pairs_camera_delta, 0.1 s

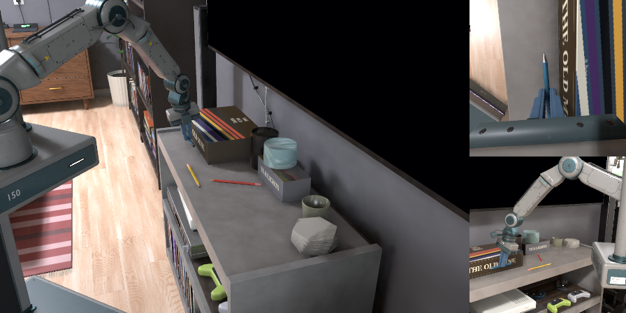R -174 -75 1634, 10 79 60, 92 -31 26, 7. Camera 1342, 0 -91 -41

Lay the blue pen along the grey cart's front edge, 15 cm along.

position x=-1 y=+4 z=-9 rotation rx=+0.0 ry=-0.2 rz=-0.1 grip=-7
